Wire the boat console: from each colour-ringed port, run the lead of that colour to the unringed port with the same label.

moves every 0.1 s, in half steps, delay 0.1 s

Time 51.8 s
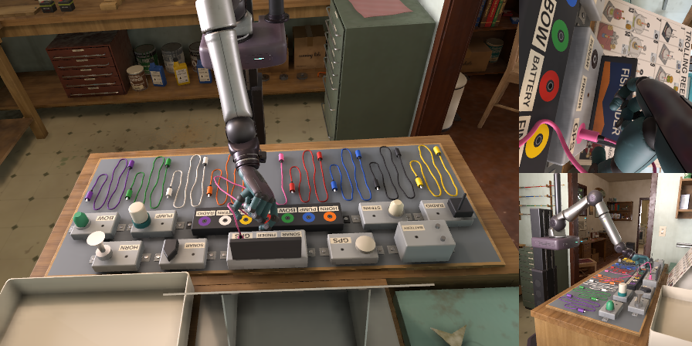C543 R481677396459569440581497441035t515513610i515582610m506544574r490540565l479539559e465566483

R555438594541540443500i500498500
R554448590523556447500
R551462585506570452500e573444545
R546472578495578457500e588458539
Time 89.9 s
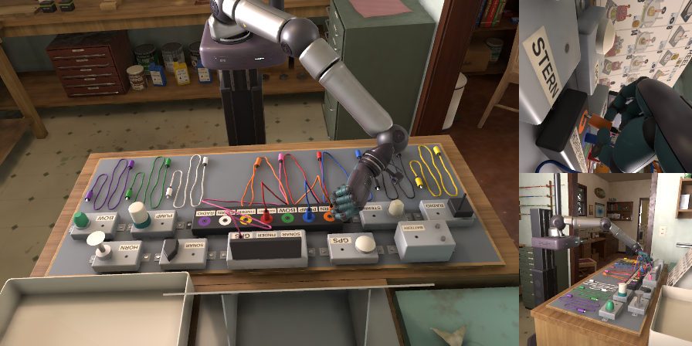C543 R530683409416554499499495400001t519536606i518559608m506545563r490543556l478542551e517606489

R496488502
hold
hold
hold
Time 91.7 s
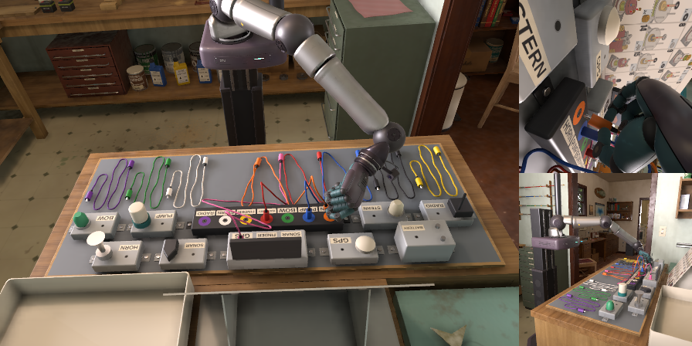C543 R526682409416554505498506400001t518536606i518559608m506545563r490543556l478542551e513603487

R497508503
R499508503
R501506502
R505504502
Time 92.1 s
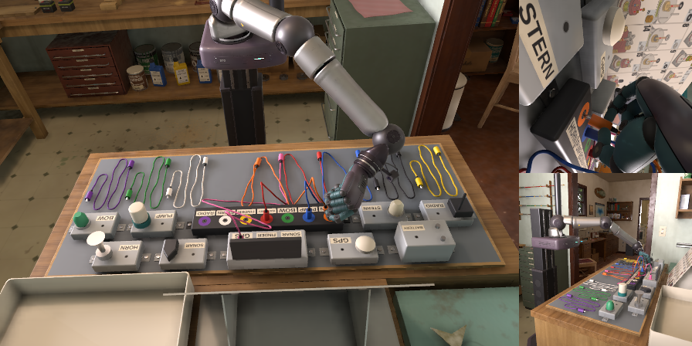C543 R526684409416554505498506400001t518536606i518559608m506545563r490543556l478542551e513604487

R510502504
R513502505
R513502505
R513502505
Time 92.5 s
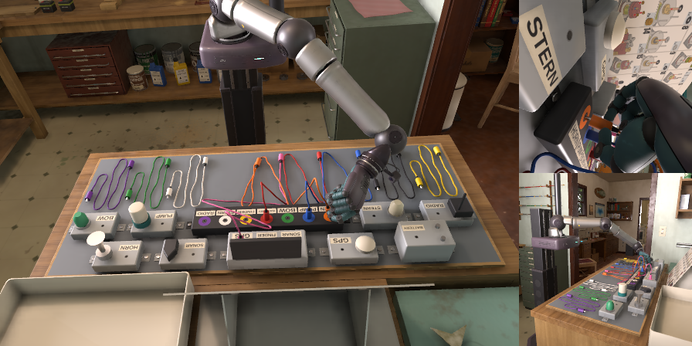C543 R528684409416554505498506400001t517536606i518560608m506545563r490543556l478542551e514606487

hold
hold
hold
Rt503517489i504481487
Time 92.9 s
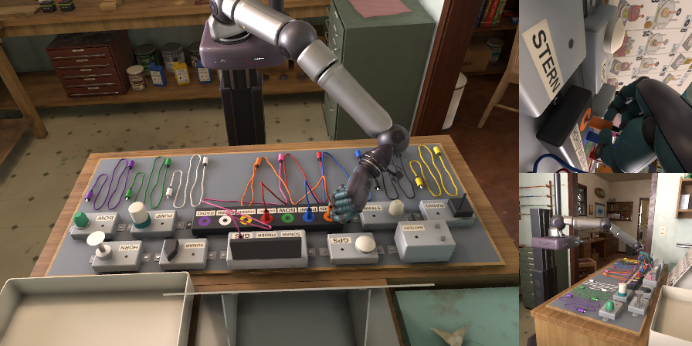C543 R529684409416554505498506400001t516536606i518560609m506545563r490543556l478542551e516607488

hold
hold
hold
Rt504521486i505478484
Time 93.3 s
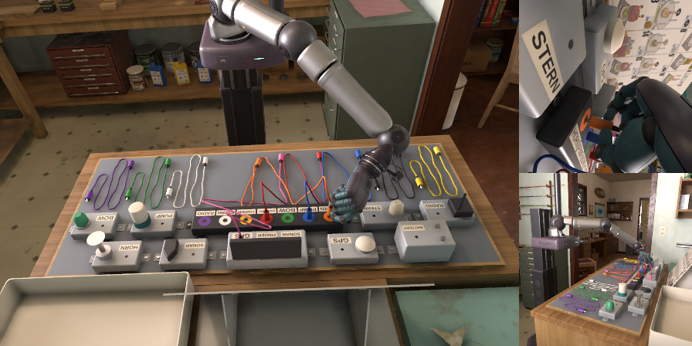C543 R529684409416554504498506400001t516536606i518560609m506545563r490543556l478542551e516608488

R499504507t504522485i505477483
R497508508
R497512508
R497516508
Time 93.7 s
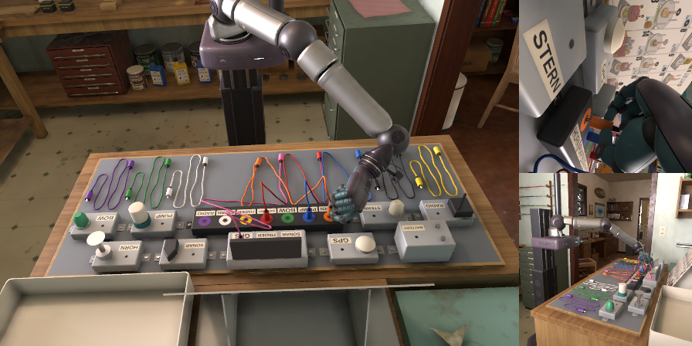C543 R529684409416554504498505400001t516536606i518560609m506545563r490543556l478542551e516607488

R499518507
R499522509
R499522509
R502526510
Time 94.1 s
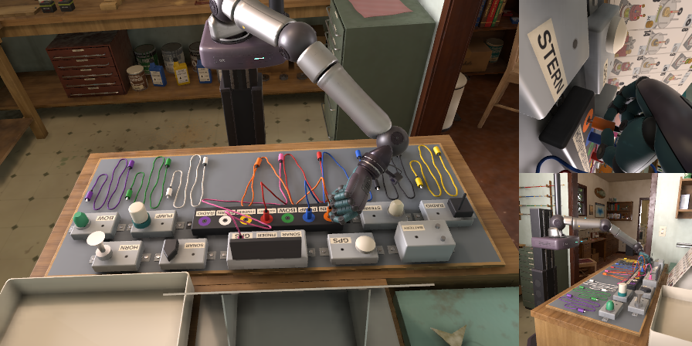C543 R529686409416554504498505400001t514537606i518560609m506545563r490543556l478542551e516609488

R502524510
R503524512
R503522512
R503524512
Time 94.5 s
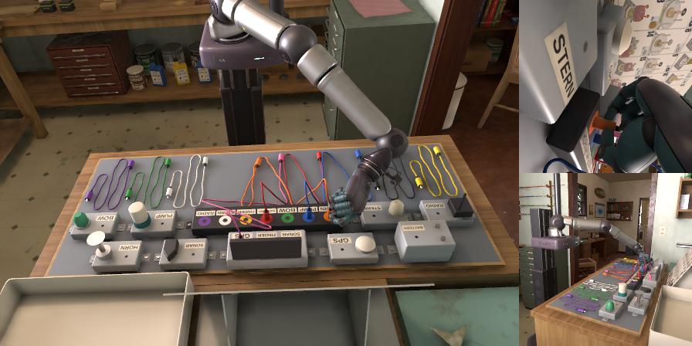C543 R529687409416554504498504400001t514537606i518560609m506545563r490543556l478542551e516611488

hold
R498498501500500500500
hold
hold
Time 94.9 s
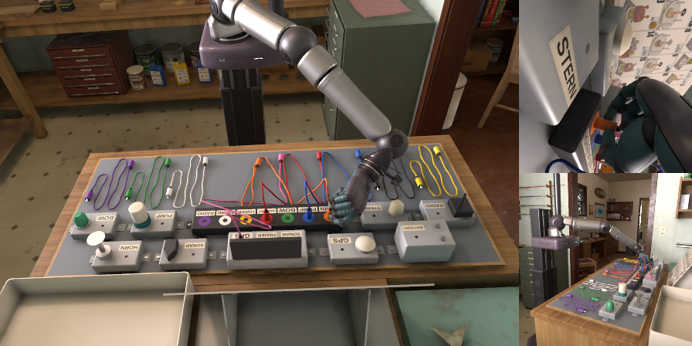C543 R529687409416554504498504400001t512537605i518560609m506545563r490543556l478542551e516612489

hold
hold
hold
R497498503t506516490i504483489
R500494504t502505498i501494498
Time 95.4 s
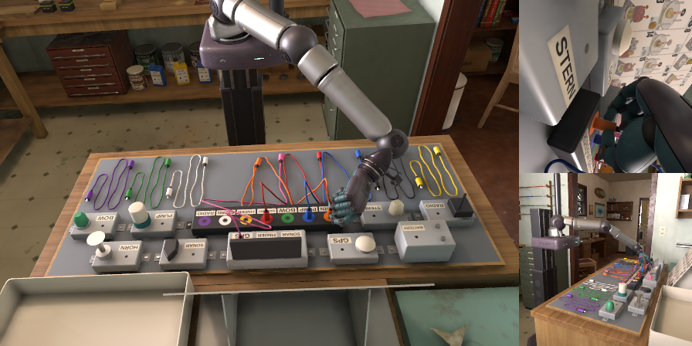C543 R529687409416554504498504400001t513537606i518560609m506545563r490543556l478542551e516611489

R517480504500500496500t500499500i500501500
R535462505500500489500t499496500i500503500
R540430507501500471500t499494500i499506499m500500501
R530406513499500452500t500484500i498517498m500499505r500497503l500499501
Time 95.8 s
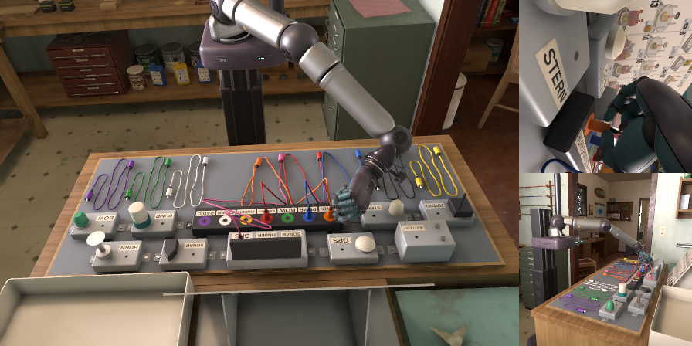C543 R533684409418556504498504400004t513534606i518562609m506545563r490543556l478542551e517609489

R495392519497504436500t501482504i498518501m500498507r500498506l501498505
R459392531494508429500t501484504i498513502m500498508r500499505l500498504
R420400541489516433500t501492503i499505502m500500506r500500503l501498506
R390408547484524442500t501496501m500501504r500500502
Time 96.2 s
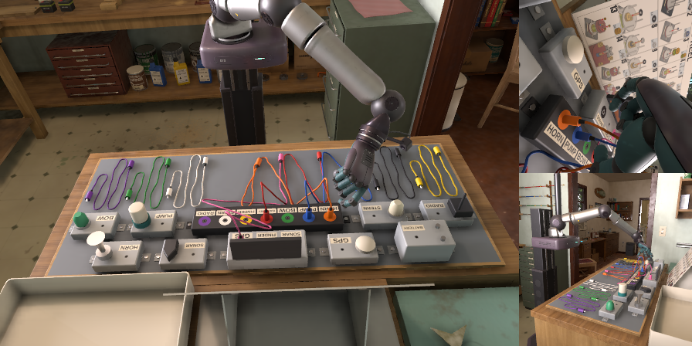C543 R533669412440580503498502400031t514515609i515580610m506543571r490541561l478540555e505583485

R368424552481534456500t501499500r500500502l501500504
R355438553480540467500r500500502
R347454554478546474500m500500501r500500502l500500501
R342464552477548477500r500500502e428414555
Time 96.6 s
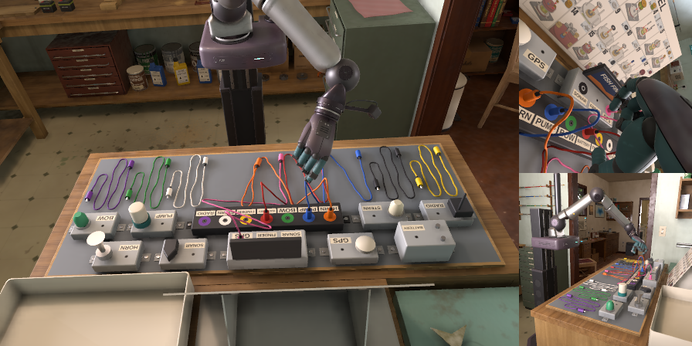C543 R514658419462593502480494402034t515514610i515581610m506544573r490540564l479539559e483558489

R339474551475550478500r500500502
R339482551475550478500t501503497i501496497
R339492551473552477500t502511497i502488497
R339502551472554475500t502512497i502488498
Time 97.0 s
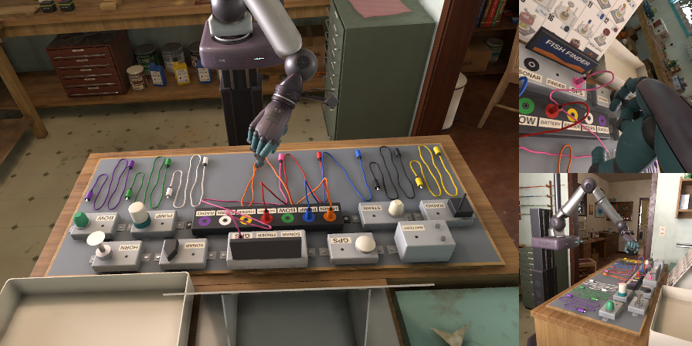C543 R489654427474597497453485413031t516515608i516578609m506544574r490540566l478539559e472545498

R339510551469556474500i501494500
R341518550467556473500t501506500i501495500
R343528549466558471500t500499499i501496498m500500499r500500499
R345536549463560470500t499494500i500497500m499500500r500500501
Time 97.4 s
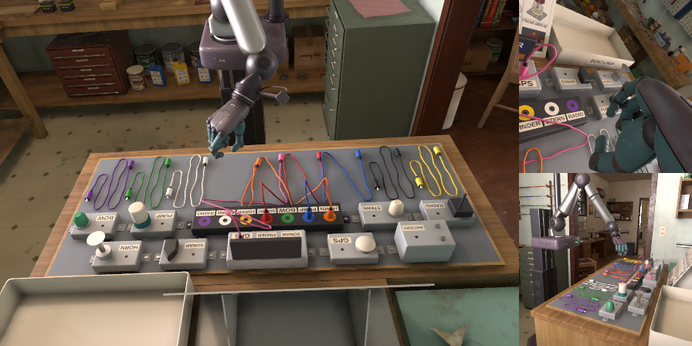C543 R465656434486598486427481434014t517527607i517568608m506544574r490540566l478539559e464539505

R348548547462562466500t500501500
R352560546461562464500t500503500m500500501r500500501e431526481
R362578543460562463500e419544467
R372592541459562461500t500504499i501495498m500500499r500500499e407564459
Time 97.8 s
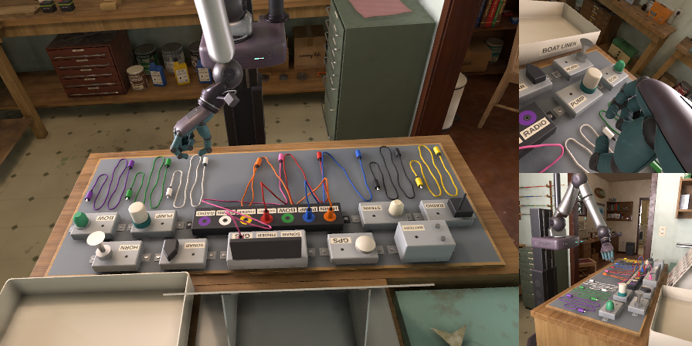C543 R441664441497595469407485466013t517527606i517566608m506544574r490540566l478539559e455539505

R393610535460558463500t500501500i500500499m501500500e405586449
R417620529466552467500i500501500m500500501e407602446
R447614518475536476500m500500501
R471594513486522487500
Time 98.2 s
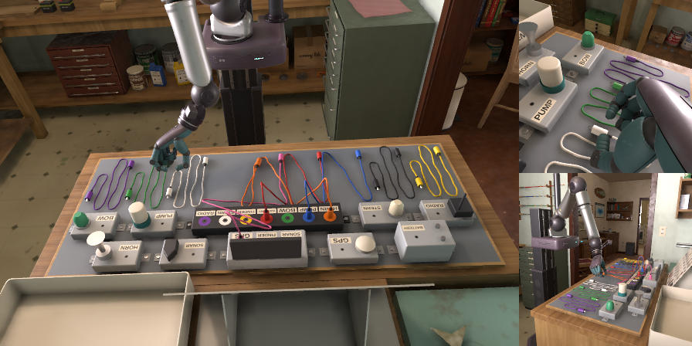C543 R425681445502587451400501497011t517529606i518565607m506543575r490540566l478539559e440551498

R487562505
R495532504
hold
hold
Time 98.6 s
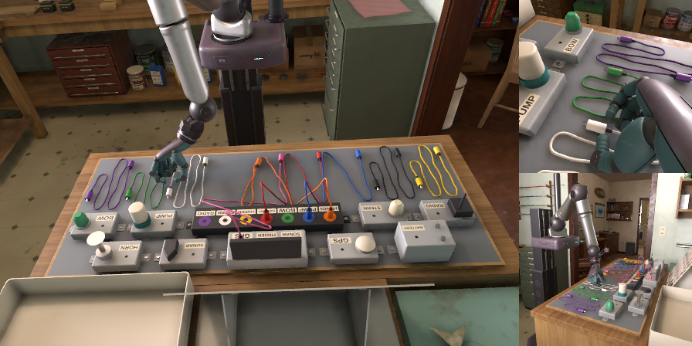C543 R422691446502585447400505504012t517528606i518566608m506543575r490540566l478539559e434563492

hold
hold
hold
hold
R503498501
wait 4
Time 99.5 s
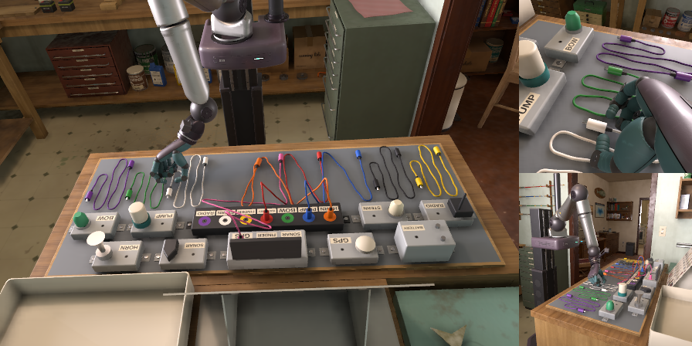C543 R422691446502585447400505504012t517528606i518566608m506543575r490540566l478539559e434563492

R491510495499498498500
R485520489499496498500
R482528488
R487532490
R494532496500498500500
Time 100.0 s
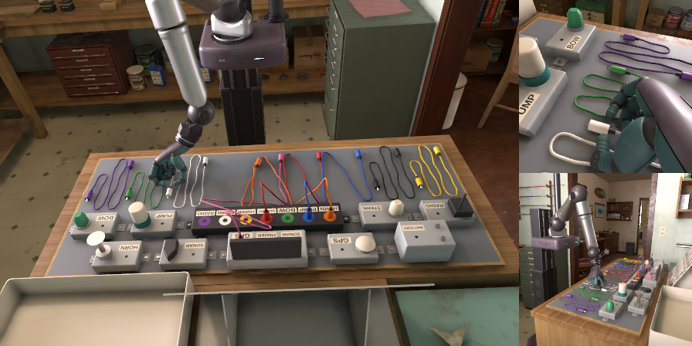C543 R421693444503584447400505502012t517528606i518566608m506543575r490540566l478539559e433565491

R497528499
R499518503
hold
Rr500500501
